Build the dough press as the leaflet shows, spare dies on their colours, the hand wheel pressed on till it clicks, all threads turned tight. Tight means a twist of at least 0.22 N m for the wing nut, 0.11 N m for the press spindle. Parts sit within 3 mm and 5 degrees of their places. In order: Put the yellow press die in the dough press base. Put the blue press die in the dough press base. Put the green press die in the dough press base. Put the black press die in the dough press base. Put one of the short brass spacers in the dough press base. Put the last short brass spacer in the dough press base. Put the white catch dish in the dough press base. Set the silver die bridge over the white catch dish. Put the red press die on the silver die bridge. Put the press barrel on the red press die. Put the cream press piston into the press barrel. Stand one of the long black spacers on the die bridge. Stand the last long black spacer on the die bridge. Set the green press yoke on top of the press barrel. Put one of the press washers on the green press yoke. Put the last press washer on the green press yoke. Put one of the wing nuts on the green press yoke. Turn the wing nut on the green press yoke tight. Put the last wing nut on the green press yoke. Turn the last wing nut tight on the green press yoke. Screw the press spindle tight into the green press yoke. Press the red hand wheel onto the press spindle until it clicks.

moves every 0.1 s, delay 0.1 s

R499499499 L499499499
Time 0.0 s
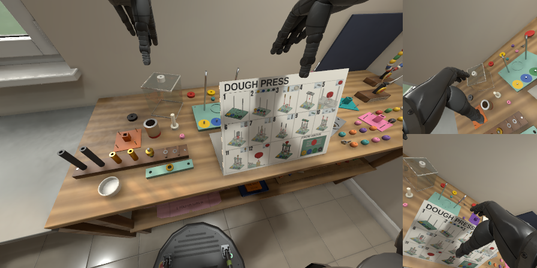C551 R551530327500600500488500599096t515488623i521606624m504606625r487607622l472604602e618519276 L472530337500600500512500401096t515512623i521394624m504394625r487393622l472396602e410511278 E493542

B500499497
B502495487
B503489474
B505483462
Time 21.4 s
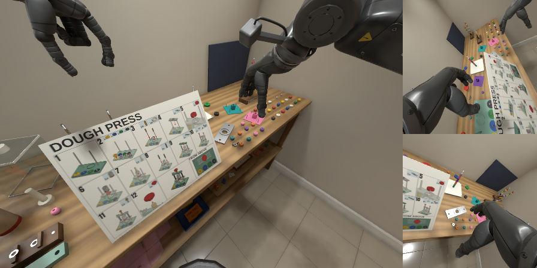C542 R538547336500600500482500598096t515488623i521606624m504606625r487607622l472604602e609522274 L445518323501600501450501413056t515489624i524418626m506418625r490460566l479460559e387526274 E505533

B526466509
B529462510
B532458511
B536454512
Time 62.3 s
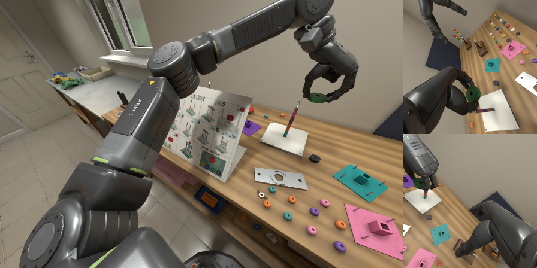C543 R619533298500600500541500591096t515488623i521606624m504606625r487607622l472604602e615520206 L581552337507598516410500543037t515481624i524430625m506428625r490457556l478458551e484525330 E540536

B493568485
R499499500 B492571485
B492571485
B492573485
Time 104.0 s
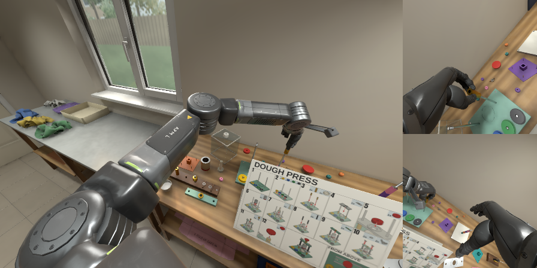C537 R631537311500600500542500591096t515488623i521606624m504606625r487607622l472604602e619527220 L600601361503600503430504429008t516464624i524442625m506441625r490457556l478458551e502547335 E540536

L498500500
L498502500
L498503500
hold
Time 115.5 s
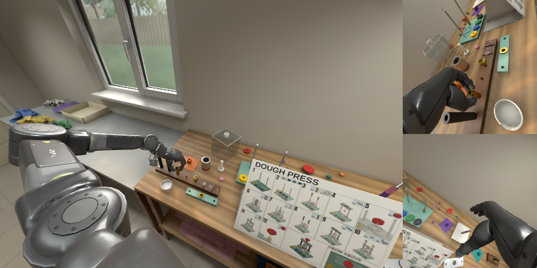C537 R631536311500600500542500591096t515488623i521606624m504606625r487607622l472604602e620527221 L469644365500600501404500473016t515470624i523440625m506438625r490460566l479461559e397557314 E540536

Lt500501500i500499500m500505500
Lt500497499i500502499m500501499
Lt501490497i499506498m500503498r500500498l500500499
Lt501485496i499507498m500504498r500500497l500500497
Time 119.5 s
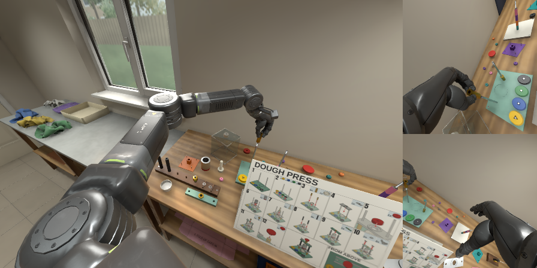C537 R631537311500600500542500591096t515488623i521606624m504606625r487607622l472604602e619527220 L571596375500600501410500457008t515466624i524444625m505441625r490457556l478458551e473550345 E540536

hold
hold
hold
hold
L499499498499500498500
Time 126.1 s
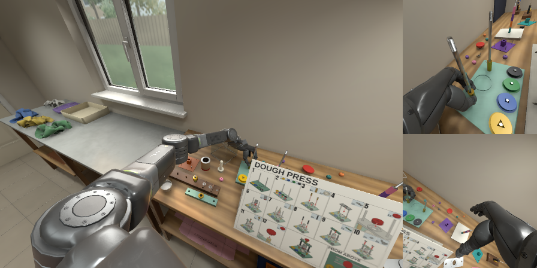C537 R631537311500600500542500591096t515488623i521606624m504606625r487607622l472604602e619527220 L571646376521591463410503457014t515469624i524441626m506438625r490457556l478458551e477585340 E540536

L500497499t500513500i500483499m500486500r500501504
L499488500t500517500i500481500m500483500r500502507l501502506
L498475502t500518500i500482500m501483500l500501503
L493462511t500514500i500486500m501487500r500500503l500500503e494479508
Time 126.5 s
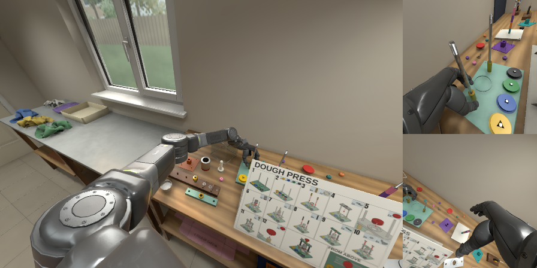C537 R631537311500600500542500591096t515488623i521606624m504606625r487607622l472604602e619527220 L571643376521590463410503457048t515485624i524422625m506421625r490459562l478460556e477585340 E540536

L489453520r500500502l500500502e496474508
L481450524501502500500r500500502
L475453520503504500500r500500502
L462466509505509499500r500500502l501500501
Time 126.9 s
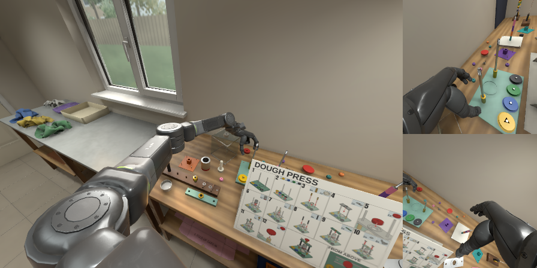C537 R631537311500600500542500591096t515488623i521606624m504606625r487607622l472604602e619527220 L565625384520591464409504458069t515495624i524411625m507412625r490459565l478460558e474576344 E540536

L451481495508513499500
L443495485509516499500
L443502479510517499500l500501501e444499496
L443506477510518499500e446498492
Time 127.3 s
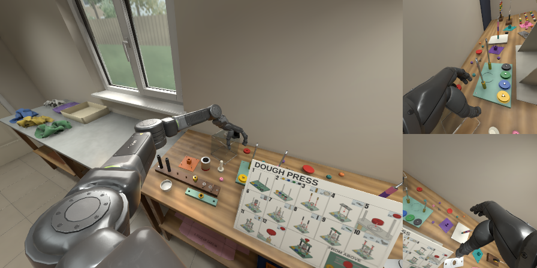C537 R631537311500600500542500591096t515488623i521606624m504606625r487607622l472604602e619527220 L546619382516594471403509476070t515496624i524411625m507411625r490459566l479460559e456572345 E540536

L445507476510518499500
L445507476510518499500
L445507476510518499500
L444507476510518499500
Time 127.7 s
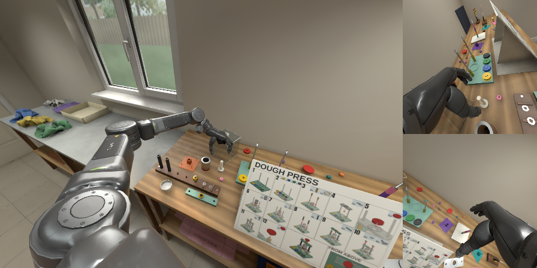C537 R631537311500600500542500591096t515488623i521606624m504606625r487607622l472604602e619527220 L523622373511598482401512502070t515496624i524411625m507411625r490459566l478461560e435571340 E540536

L444507476509517499500
L445507476509517499500
L445507477510517499500
L445506477510518499500
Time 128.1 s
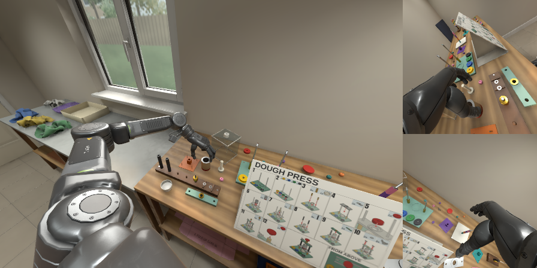C537 R631537311500600500542500591096t515488623i521606624m504606625r487607622l472604602e620527220 L501625365510599494404512527070t515496624i524411625m507411625r490459566l478461560e416568331 E540536

L444507477510518499500
L444507476510517499500
L444508477510517499500
L445511477509517499500e478475473
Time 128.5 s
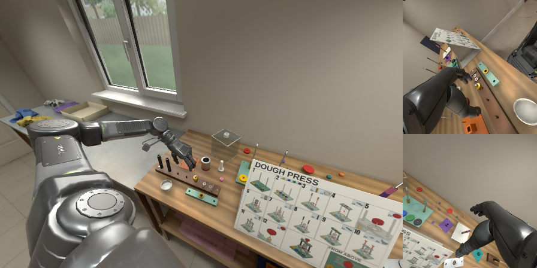C537 R631537311500600500542500591096t515488623i521606624m504606625r487607622l472604602e620527221 L481628357512599505413508548070t515496624i524411625m507411625r490459566l478461560e402558320 E540536

L448517479509517499500e482481475
L458530483508513499500
L471539488505509500500
L484538493503506500500
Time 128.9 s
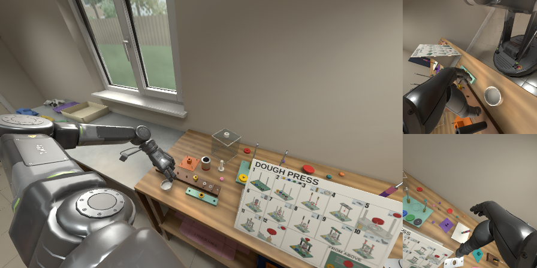C537 R631536311500600500542500591096t515488623i521606624m504606625r487607622l472604602e620527221 L459638349516598515426501567070t515496624i524411625m507411625r490459566l478461560e395549311 E540536

L494529497
L500516498
L501506499
hold
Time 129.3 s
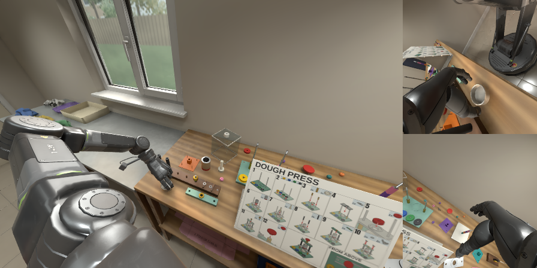C537 R631536311500600500542500591096t515488623i521606624m504606625r487607622l472604602e620527220 L456648348516597516429501570070t515496624i524411625m507411625r490459566l478461560e397552313 E540536

hold
hold
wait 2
L502498500
hold
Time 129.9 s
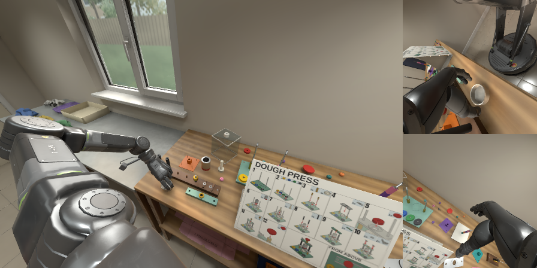C537 R631536311500600500542500591096t515488623i521606624m504606625r487607622l472604602e620527221 L456648348516597516429500570070t515496624i524411625m507411625r490459566l478461560e397552314 E540536

hold
hold
L500505498
L500511498
L500514499
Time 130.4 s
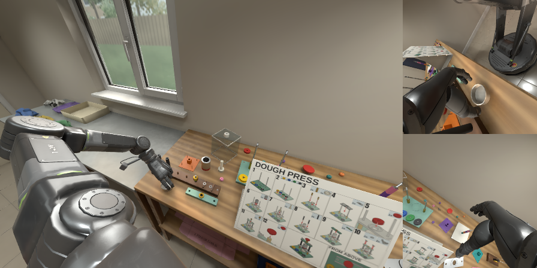C537 R631536311500600500542500591096t515488623i521606624m504606625r487607622l472604602e620527221 L456649348516597516429500570070t515496624i524411625m507411625r490459566l478461560e397553314 E540536

L501512500
L500511499500500501500
L500509498
L500506499
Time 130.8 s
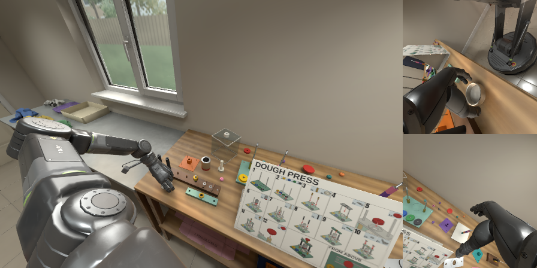C537 R631536311500600500542500591096t515488623i521606624m504606625r487607622l472604602e620527221 L456654348516597516429500570070t515496624i524411625m507411625r490459566l478461560e399555316 E540536

hold
hold
hold
L501498499500499500500t500494500i500506500m500505500
hold
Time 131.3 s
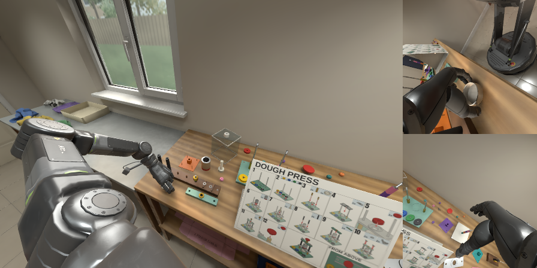C537 R631536311500600500542500591096t515488623i521606624m504606625r487607622l472604602e620527221 L456656348515598516429500570069t515496624i524411625m507412625r490459566l478461560e399556317 E540536

Lt500495500i500506500m500505500
Lt500495500i500506500m500505500
Lt500495500i500506500m500505500
Li500505500m500505500
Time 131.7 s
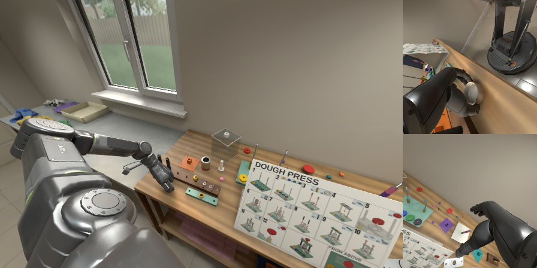C537 R631536311500600500542500591096t515488623i521606624m504606625r487607622l472604602e620527221 L456656348515598516428500570055t515489624i524419625m507418625r490459566l478461560e399556317 E540536

Lt500498500i499501500m500501500
Lt501490500i499503500m500503500r500500498l501499498
Lt501483499i499506500m500505499r500500497
Lt501481497i499508499m499507498r500500497l501500497
Lt501482497i499511499m499509498r500500497l501500497
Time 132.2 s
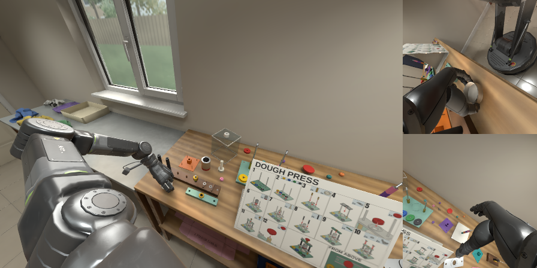C537 R631536311500600500542500591096t515488623i521606624m504606625r487607622l472604602e620527221 L456656348515598516428500570052t515487625i524420625m507419625r490459564l479460558e399556317 E540536

Lm500510498r500500497
Lr500500497l500500498
Lr500500497l500500498
hold
L502494498500499500500r500499497l500499498
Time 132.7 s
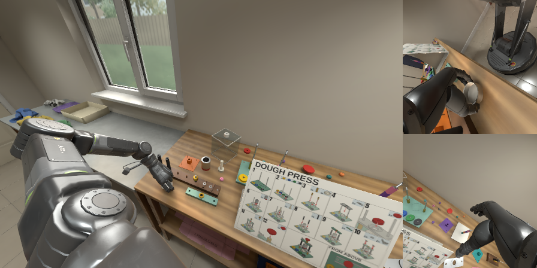C537 R631536311500600500542500591096t515488623i521606624m504606625r487607622l472604602e620527221 L456656348515598516428500570052t515487624i524421625m506420625r490460560l479461554e399556317 E540536

L505485498500497500500
L513474497500493500500
L522467495500487500500i499509499r500499498l500499499
L529464494500483500500
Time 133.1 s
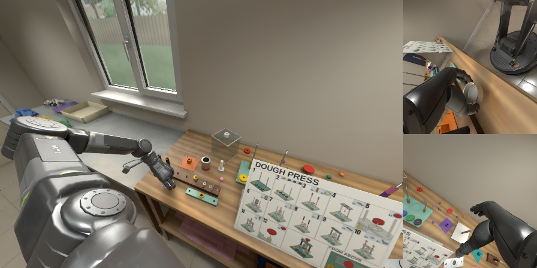C537 R631536311501600500542500591096t515488623i521606624m504606625r487607622l472604602e620527221 L460649347514598517424500565052t515487624i524421625m506420625r490459557l479460552e398553315 E540536

L533462494500480500500
L533462494500480499500r499499499l500499499
L532462495500480499500
L527468495500483500500
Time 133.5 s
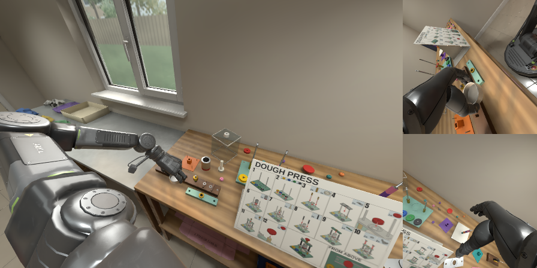C537 R631536311500600500542500591096t515488623i521606624m504606625r487607622l472604602e620527221 L472635346509598520409500542052t515487624i524421625m507420625r490458556l478458551e395547310 E540536

L522475496500486500500
L514485497500491500500
L507492498
hold
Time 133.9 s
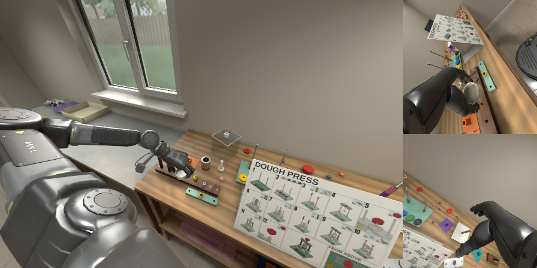C537 R631536311500600500542500591096t515488623i521606624m504606625r487607622l472604602e620527221 L480626345506598522403500526052t515487624i524421625m507420625r490457556l478458551e395544309 E540536

L500499499500500499500
hold
hold
B500500499
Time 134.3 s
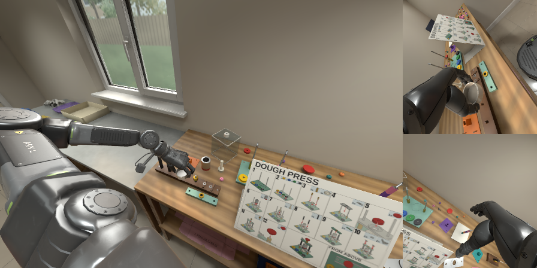C537 R631536311501600500542500591096t515488623i521606624m504606625r487607622l472604602e620527221 L480626345506597521403501526052t515487624i524421625m507420625r490457556l478458551e395544309 E540536

B498503492
B496507479
B493512464
B490517451
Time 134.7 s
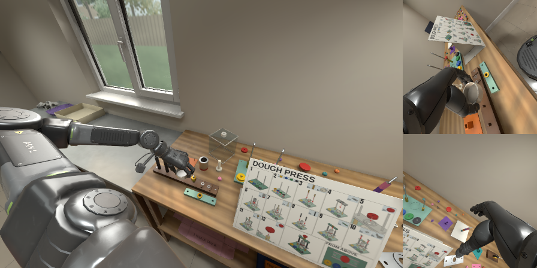C537 R631537311500600500542500591096t515488623i521606624m504606625r487607622l472604602e619527223 L479626345506597522403500526052t515487624i524421625m507420625r490457556l478458551e393544307 E540536

B488521440
B486524432
B486526428
B486526427
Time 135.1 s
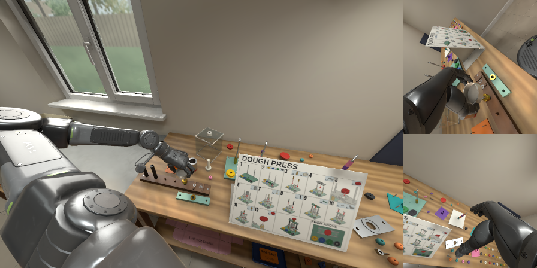C537 R631536311500600500542500591096t515488623i521606624m504606625r487607622l472604602e621527224 L480626345506597522403501526052t515487624i524421625m507420625r490457556l478458551e394544306 E540536

B487525429
B487523432
B488520441
B490516452
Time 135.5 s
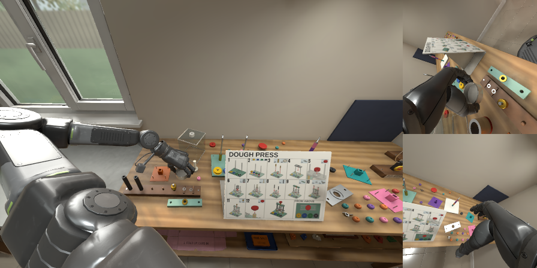C537 R631536311501600500542500591096t515488623i521606624m504606625r487607622l472604602e621527223 L480626345506597521403501526052t515487624i524421625m507420625r490457556l478458551e394544306 E540536

B494512467
B497507481
hold
hold
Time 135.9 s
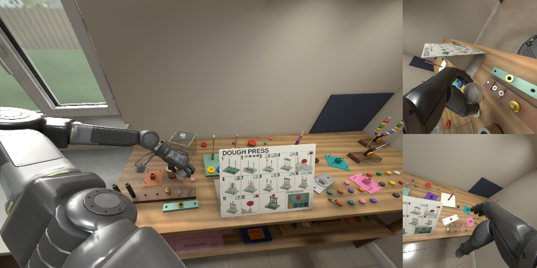C537 R632536311501600500542500591096t515488623i521606624m504606625r487607622l472604602e621527221 L480626345507597521403501526052t515487624i524421625m507420625r490457556l478458551e395544309 E540536

hold
hold
hold
R499499499 L506494507500496500500
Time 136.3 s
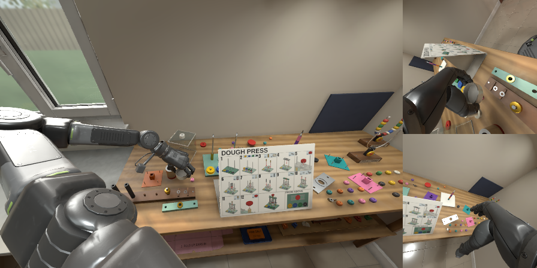C537 R631537311500600500542500591096t515488623i521606624m504606625r487607622l472604602e619527221 L480626345506597521403501526052t515487624i524421625m507420625r490457556l478458551e394544309 E540536

L516488515500492500500
L526481525500487500500
L533476532500483500500
L537472537500480500500
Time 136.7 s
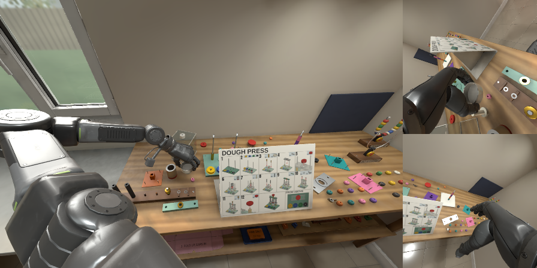C537 R631536311501600500542500591096t515488623i521606624m504606625r487607622l472604602e620527221 L487621352503598522401501513052t515487624i524421625m507420625r490457556l478458551e397547312 E540536

L538472538501479500500
L538472538501479500500
L539471538501479500500
L538471538500480500500
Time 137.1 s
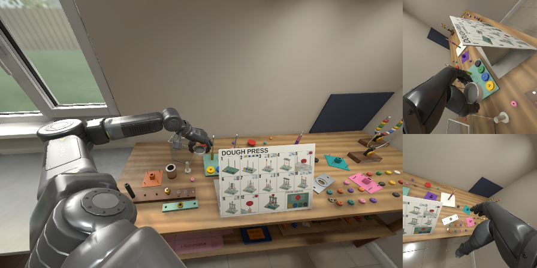C537 R631537311501600500542500591096t515488623i521606624m504606625r487607622l472604602e620527221 L501610368497597522401500485052t515487624i524421625m507420625r490457556l478458551e406561324 E540536

L538471538500480500500e551524532
L538471538501480500500
L538472537501480500500
L538472537501480500500
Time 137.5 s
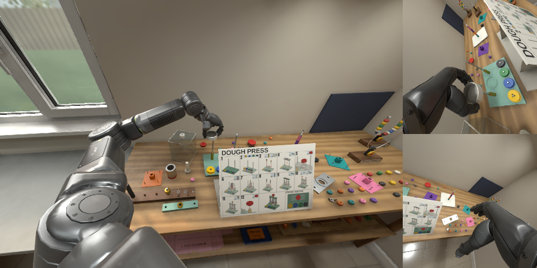C537 R631536311500600500542500591096t515488623i521606624m504606625r487607622l472604602e619527220 L516599384491598520409500458052t515487624i524421625m507420625r490457556l478458551e425571336 E540536

L537474537501480501500
L535487535501481501500
L532505532501483500500
L521530520501489500500
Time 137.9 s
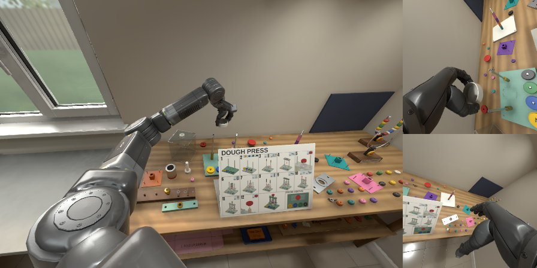C537 R631536311500600500542500591096t515488623i521606624m504606625r487607622l472604602e619527220 L530592399486598516424500435052t515487624i524421625m507420625r490457556l478458551e450571344 E540536

L509547509501495500500
L500553501e496520495
L498548499e494517495
L498542498
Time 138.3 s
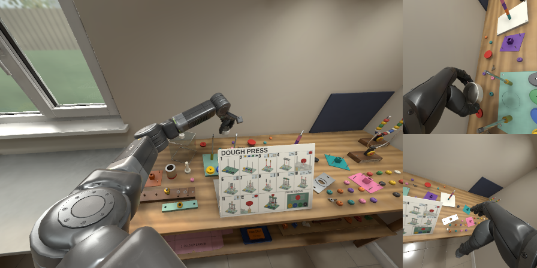C537 R631536311500600500542500591096t515488623i521606624m504606625r487607622l472604602e619527220 L534610403484598516429500429052t515487624i524421625m507420625r490457556l478458551e456577344 E540536

L499540497
L498537493
L496536488
L495535484
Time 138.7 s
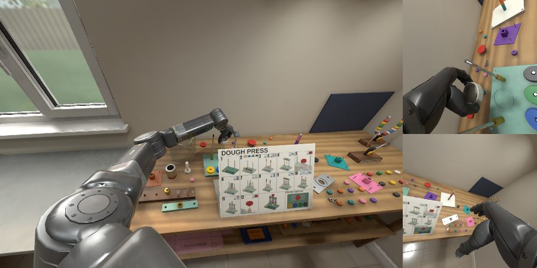C537 R631537311500600500542500591096t515488623i521606624m504606625r487607622l472604602e619527220 L534626402485597516429500429052t515487624i524421625m507420625r490457556l478458551e454584342 E540536

L496533483
L500534484
L503535487
L504532491
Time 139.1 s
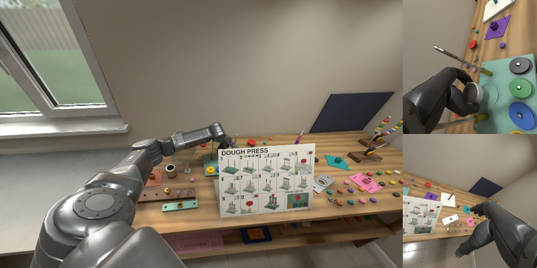C537 R631536311500600500542500591096t515488623i521606624m504606625r487607622l472604602e619527220 L533641396485597516429501429052t515487624i524421625m507420625r490457556l478458551e451590339 E540536

L503525496
L502514498
L501504498
hold
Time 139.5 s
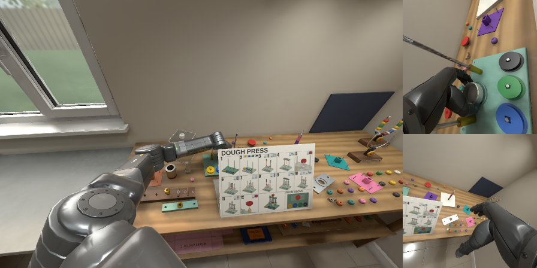C537 R631537311500600500542500591096t515488623i521606624m504606625r487607622l472604602e619527220 L534650394484597516429500429052t515487624i524421625m507420625r490457556l478458551e452595337 E540536

hold
hold
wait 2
L500499500500500499500
L500499500499500498500e500497501
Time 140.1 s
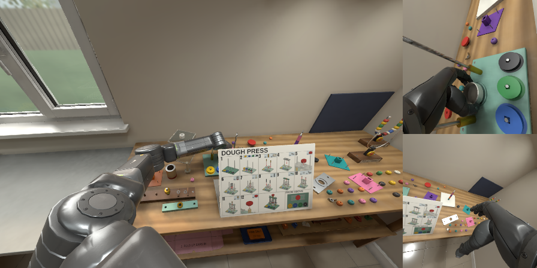C537 R631537311500600500542500591096t515488623i521606624m504606625r487607622l472604602e619527220 L534650394485597516429500429052t515487624i524421625m507420625r490457556l478458551e453595337 E540536

L500501500e500497501
L500501500
L500503499
L500502499
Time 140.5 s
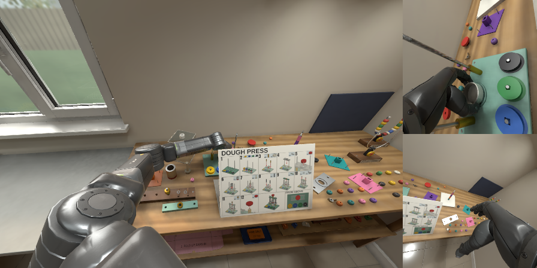C537 R631537311500600500542500591096t515488623i521606624m504606625r487607622l472604602e619527220 L534651395486598515429501429052t515487624i524421625m507420625r490457556l478458551e453594337 E540536

L499502499
L499501499
L499500499t500482498i500509499m499508499
hold
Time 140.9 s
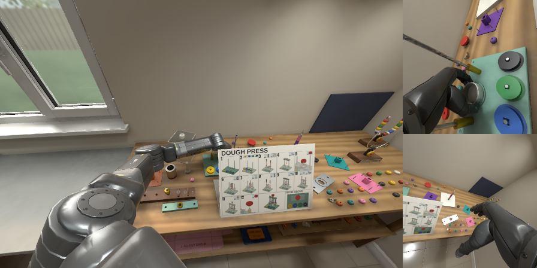C537 R631537311500600500542500591096t515488623i521606624m504606625r487607622l472604602e619527220 L534652395486598515429501429052t515487624i524421625m506420625r490457556l478458551e453595337 E540536

hold
L500499499
hold
L500499498
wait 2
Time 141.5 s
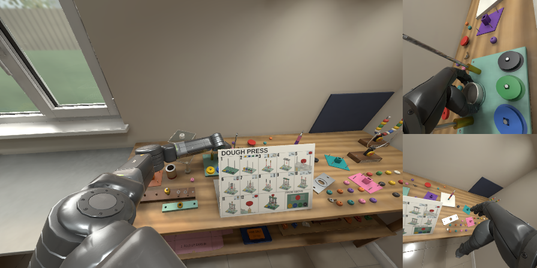C537 R631537311500600500542500591096t515488623i521606624m504606625r487607622l472604602e619527220 L534652395486598515429501429052t514487624i525421625m506420625r490457556l478458551e453595337 E540536

L499499499
Lt503482498i499509499
hold
L499500499t501491499i499505499m500504499
Lt499500500i501500500m500501500
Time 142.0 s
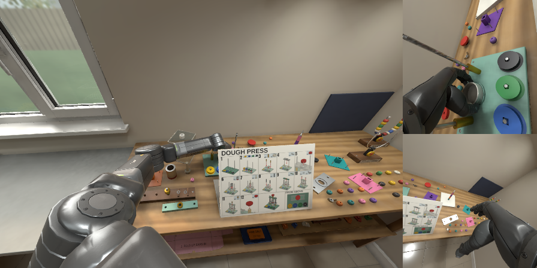C537 R631537311500600500542500591096t515488623i521606624m504606625r487607622l472604602e619527220 L534652395486598515429501429053t514488624i524421625m506420625r490457556l478458551e453595337 E540536

Lt499501500i500499500m500499500
L500500499t500501500i500498500m500498500
Lt500502500i500498500m500498500
Lt500502500i500497500m500497500
Lt501507500i500490500m500492500r500501504l501502502
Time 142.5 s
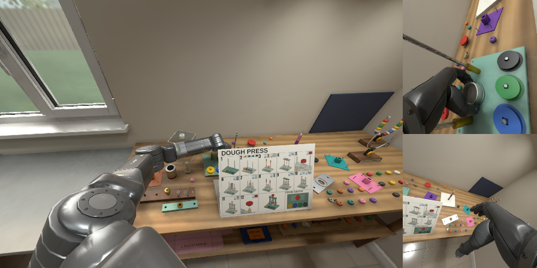C537 R631537311500600500542500591096t515488623i521606624m504606625r487607622l472604602e619527220 L534653395486598515429501429057t513490624i525419625m506418625r490457556l478458551e453595337 E540536

Li499489500m500493500l500501503
L499493499t501504500i499494500r500502507l501502506
L498482500i499500500l500501504
L497470502r500500503
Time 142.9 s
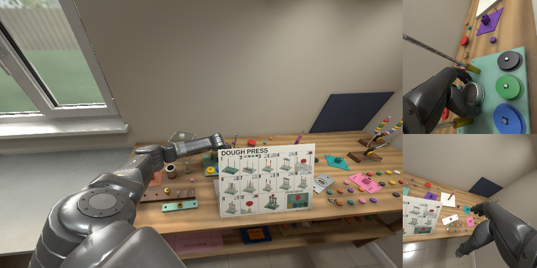C537 R631537311500600500542500591096t515488623i521606624m504606625r487607622l472604602e619527220 L534651394486598515429501429072t514496624i524409625m506410625r490459562l478460556e452595337 E540536

L495464503r500500502l500500502
L496462506r500500502
L499461511r500500502
L502462512r500500502l501500501
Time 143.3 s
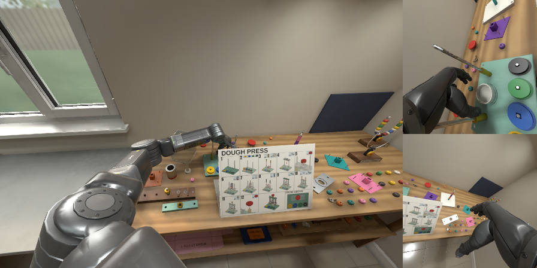C537 R631537311500600500542500591096t515488623i521606624m504606625r487607622l472604602e619527220 L533637397486598515429501429071t515496624i524410626m506410625r490460565l478460558e450590339 E540536

L504462511
L504461508
L503460504l500501501
L503462500500498500500
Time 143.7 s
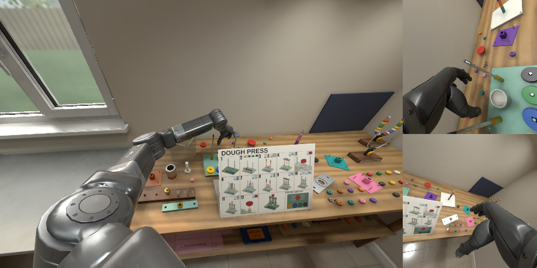C537 R631537311500600500542500591096t515488623i521606624m504606625r487607622l472604602e619527220 L534622401486598515429501429071t515496624i524410626m506410625r490460566l479460559e453584341 E540536

L506466497500494499500e510485506
L511474494499489498500
L516482492498484497500
L519487491497481497500
